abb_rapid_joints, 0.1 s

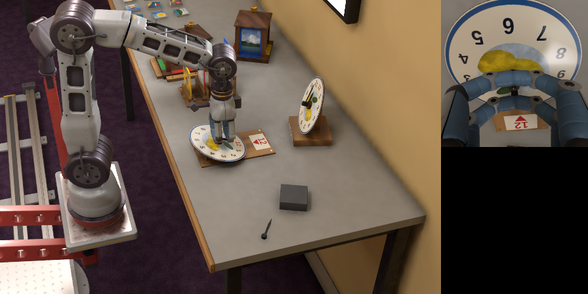R joints 15 -3 115 0 67 -100, 671 -99 43, 1 0 -100, 9 100 0, 0, tips 18 -4 130, 18 3 130, -18 5 131, -18 -5 131. Torso joints 94. Camera 249 -1426 1132, 23 74 -63, 96 -29 1
MoveAbsJ [15.1,-3.4,115.5,0.0,67.5,-100.1], vmax, fine, tool0;
g_MoveTo 0.0;
Set_thumb [18.4,-4.4,130.1];
Set_index [18.4,2.8,130.2];
Set_middle [-18.4,5.1,130.9];
Set_ring [-18.4,-4.8,130.6];
Set_torso [93.7];

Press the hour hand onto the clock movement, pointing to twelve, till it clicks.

MoveAbsJ [15.0,-3.2,115.3,-0.1,67.5,-100.1], vmax, fine, tool0;
Set_thumb [18.4,-11.4,129.1];
Set_index [18.4,7.8,127.2];
Set_middle [-18.4,8.1,126.9];
Set_ring [-18.4,-7.8,126.6];
